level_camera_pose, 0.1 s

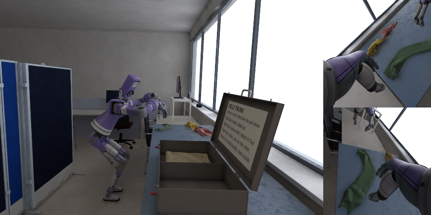R 12 398 2299, 0 100 1, 65 -1 76, 61, tips 15 9 124, 21 85 125, 4 85 125, -12 85 122. L 9 371 2626, 0 100 0, -95 0 32, 49, tips 15 -15 125, 21 -79 126, 4 -79 125, -13 -80 122. Base. Camera 543, 0 12 99, 100 -3 0
R503600825500600501565499576061t500500500i500500500m500500500r500500500 L502593906500600500405500532049t500500500i500500500m500500500r500500500 B500500500

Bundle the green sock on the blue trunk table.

R506603830500600501559499581061i500499500m500499500r500499500
